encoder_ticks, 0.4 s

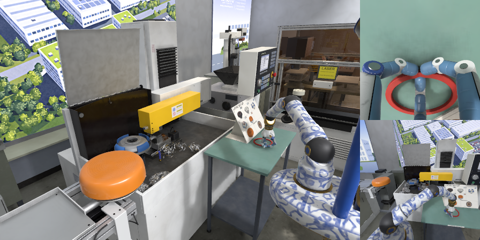R joints 53 65 0 65 0 51 -60, 418 -473 124, -1 0 -100, 99 13 -1, 9, tips 0 -12 131, 10 4 131, -12 7 131. Torso joints 559. Base. Camera -2 1027 947, 59 -71 -38, -78 -63 -4
2649,2782,2048,2782,2044,2630,1368,9,0,-12,131,10,4,131,-12,7,131,559,0,0,2048

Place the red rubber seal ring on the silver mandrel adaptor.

2649,2725,2049,2781,2044,2689,1367,0,0,-7,127,0,3,125,-1,-1,123,559,0,0,2048
